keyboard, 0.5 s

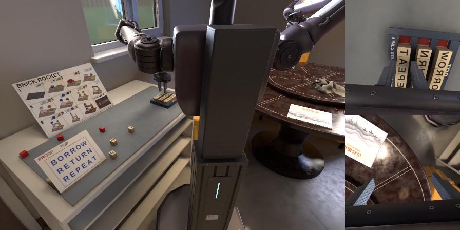R 604 304 967, 0 100 0, -100 0 -3, 110. L -73 511 1125, 0 100 1, 83 1 -56, 31. Base. Camera 582, -1 53 85, 100 1 0

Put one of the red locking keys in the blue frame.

L> a69 s87 q2 z7
